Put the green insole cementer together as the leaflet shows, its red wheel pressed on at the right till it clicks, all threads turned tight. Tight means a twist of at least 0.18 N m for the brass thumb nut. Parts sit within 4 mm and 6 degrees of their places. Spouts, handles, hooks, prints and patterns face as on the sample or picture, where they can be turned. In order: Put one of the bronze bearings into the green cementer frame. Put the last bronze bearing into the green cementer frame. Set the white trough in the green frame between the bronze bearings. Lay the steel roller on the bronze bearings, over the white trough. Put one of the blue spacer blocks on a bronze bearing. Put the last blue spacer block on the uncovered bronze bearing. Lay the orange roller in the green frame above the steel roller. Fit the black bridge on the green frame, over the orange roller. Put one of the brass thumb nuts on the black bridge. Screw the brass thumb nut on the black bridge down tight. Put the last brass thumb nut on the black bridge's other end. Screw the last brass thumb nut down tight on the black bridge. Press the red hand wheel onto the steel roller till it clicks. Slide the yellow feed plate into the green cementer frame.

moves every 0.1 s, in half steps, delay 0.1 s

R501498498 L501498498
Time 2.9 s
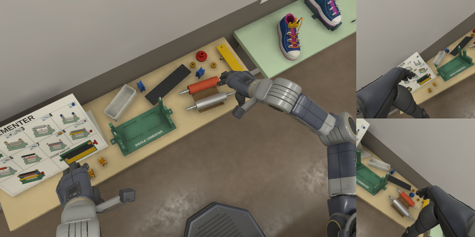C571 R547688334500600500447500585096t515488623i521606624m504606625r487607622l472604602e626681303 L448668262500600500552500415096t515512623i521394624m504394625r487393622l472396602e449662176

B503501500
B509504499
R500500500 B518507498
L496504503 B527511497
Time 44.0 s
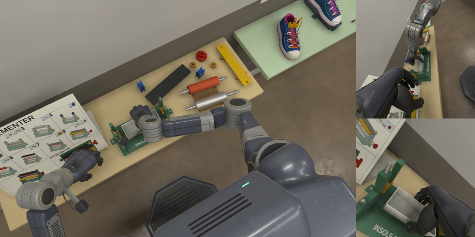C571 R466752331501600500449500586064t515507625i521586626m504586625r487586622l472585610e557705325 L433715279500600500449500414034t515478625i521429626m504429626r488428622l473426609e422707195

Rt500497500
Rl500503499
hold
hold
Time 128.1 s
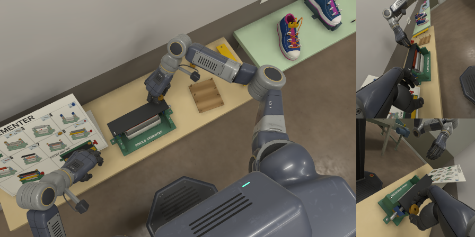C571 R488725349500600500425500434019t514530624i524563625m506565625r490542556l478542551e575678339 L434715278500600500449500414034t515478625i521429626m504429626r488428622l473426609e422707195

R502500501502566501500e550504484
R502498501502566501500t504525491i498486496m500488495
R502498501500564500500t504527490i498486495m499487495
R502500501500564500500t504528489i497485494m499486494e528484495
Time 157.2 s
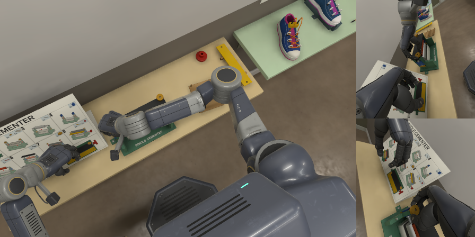C571 R446725312500600499409500541018t510531623i524561625m505566626r489543556l478542551e542676338 L413719283500600500449500414034t515478625i521429626m504429626r488428622l473426609e416703198

R505498503501510498500
R505498503501536498500
R503498502501560498500e454504484
R503498502500546500500t518529488i496487495
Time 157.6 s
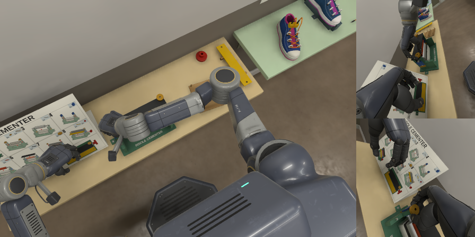C571 R446725312500600499417500556017t510532623i525562625m505565626r489543556l478542551e536677336 L413718284500600500449500414034t515478625i521429626m504429626r488428622l473426609e416703198

hold
Rt519529487m500481491
R506498506501504498500
hold
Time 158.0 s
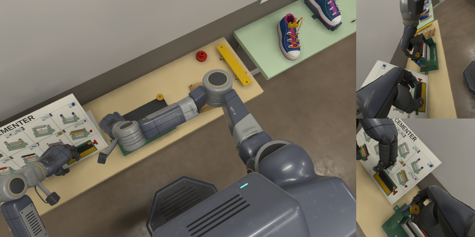C571 R446725312499600499424500566017t510532623i524561625m504565626r489543556l478542551e535677335 L413718284500600500449500414034t515478625i521429626m504429626r488428622l473426609e416703198

R503498499500500500500
hold
hold
L503498499
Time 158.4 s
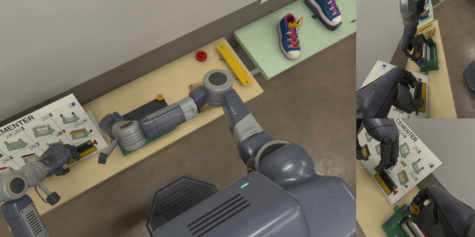C571 R446725312499600500424500564017t510531623i524561625m504565626r489543556l478542551e535677336 L413718284500600500449500414034t515478625i521429626m504429626r488428622l473426609e416703198

R503498499500500500500
hold
hold
hold
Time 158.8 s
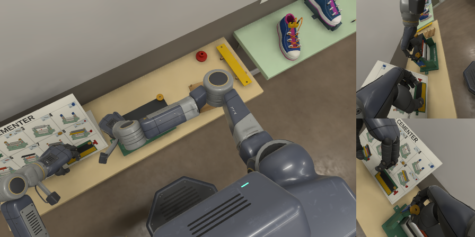C571 R446725312499600499423500563017t510531623i524561625m504565626r489543556l478542551e536677336 L413718284500600500449500414034t515478625i521429626m504429626r488428622l473426609e416703198

Rt516529488m501482492
Rt510514496i498494498m501491497
Rt500499500i500501500m500499500
Rt501498500i500502500m499501500
Rt502498500i500503500m499502500
Rt502497500i500504500m500503499
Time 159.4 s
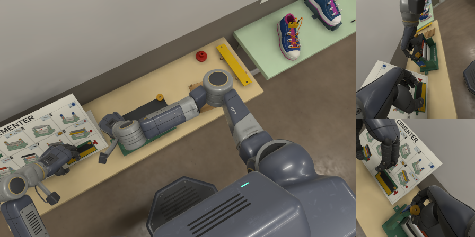C571 R446725312499600499423500564020t508529623i524562625m504567626r489543556l478542551e535677336 L413718284500600500449500414034t515478625i521429626m504429626r488428622l473426609e416703198

Rt503491500i500509500m501508499r500499502l500499502
Rt503492501i500511501m502506500r500499504l500499503
Rt503495501i499508501m502502500r501497505l500499503
Rt503499501i500502501r500499506l501498505
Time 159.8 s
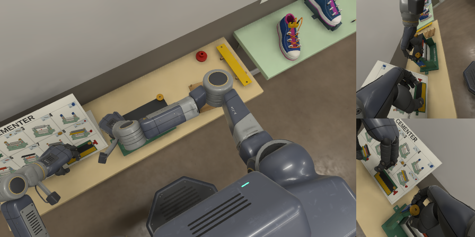C571 R446725312499600500424500564038t512521624i524573625m505574625r490541559l478541553e535677336 L413718284500600500449500414034t515478625i521429626m504429626r488428622l473426609e416703198

Ri500499500l501499503
Rr500501503l500500503
Rr500500502l500500502
Rr500500502
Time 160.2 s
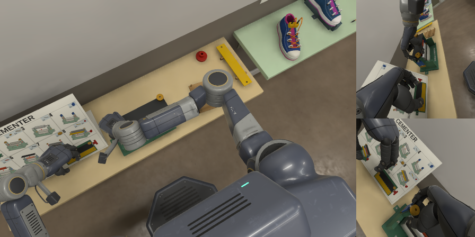C571 R446725312499600499424500564037t515521625i524573626m506573625r490540565l478540558e535677336 L413718284500600500449500414034t515478625i521429626m504429626r488428622l473426609e416703198

hold
Rl501500501
hold
R504500497500502500500
R503498495501506498500l500499501
R502498497501506498500
hold
